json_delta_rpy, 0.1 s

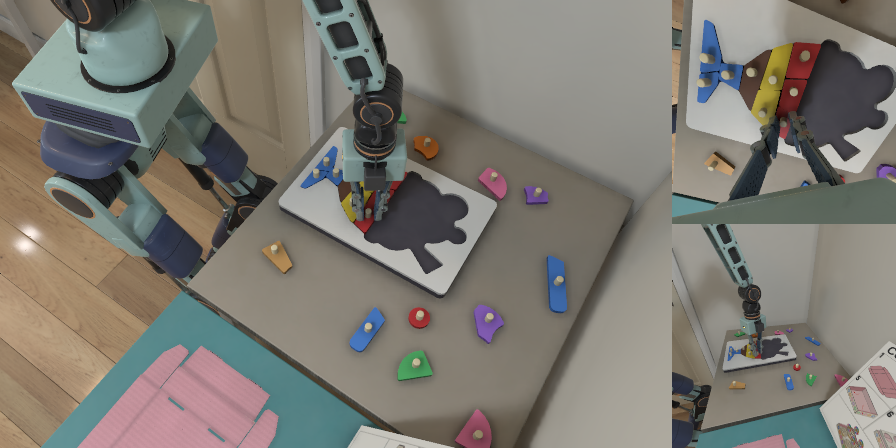R 451 -27 795, 1 0 -100, 95 32 0, 19. Base. Camera 563 -558 1634, -16 49 -86, 95 31 0

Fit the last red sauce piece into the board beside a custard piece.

{"arm": {"position": {"x": -0.7, "y": 0.8, "z": 3.7}, "grip": 0.18}}
